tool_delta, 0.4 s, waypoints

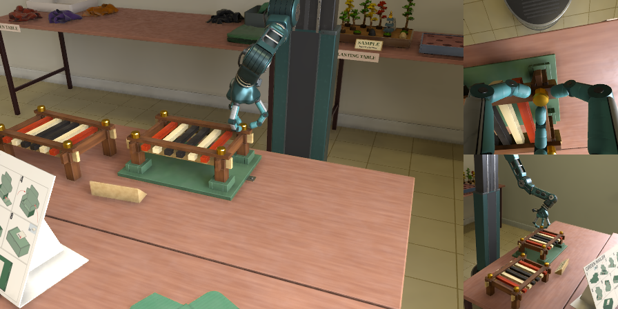R 32 600 1294, 0 100 0, 49 0 -87, 37, tips 0 -27 136, 23 13 137, -23 13 136. Base. Camera 1466, 0 47 88, 100 0 0

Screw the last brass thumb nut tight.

R500500500500500404499t500500499i501500499m500499500 B500500500
